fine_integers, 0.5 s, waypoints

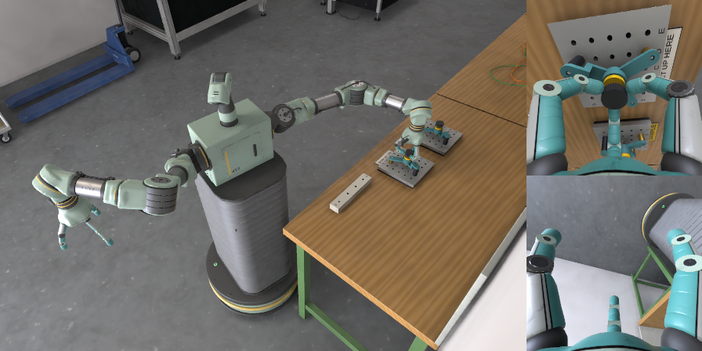R 164 -587 351, 0 0 -100, 0 100 0, 142, tips 0 -82 147, 71 41 147, -71 41 147. L 348 681 90, 0 0 -100, -82 -57 0, 33, tips 0 25 133, 21 -12 133, -21 -12 133. Base. Camera 1069 -431 1264, -62 32 -72, 54 84 -8
16445,-58694,35099,0,-31395,9,14210,0,-8182,14668,7070,4081,14674,-7072,4081,14673,34766,68129,9040,27846,-14526,-42,3291,0,2536,13260,2065,-1177,13283,-2098,-1216,13318,0,0,0

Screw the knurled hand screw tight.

16430,-58766,35065,0,-31406,-4,14210,0,-8180,14669,7067,4080,14675,-7068,4079,14675,34698,68091,8986,21080,-23253,-59,1553,0,2113,13256,1512,-875,13112,-1670,-1000,13083,-4,-79,-9
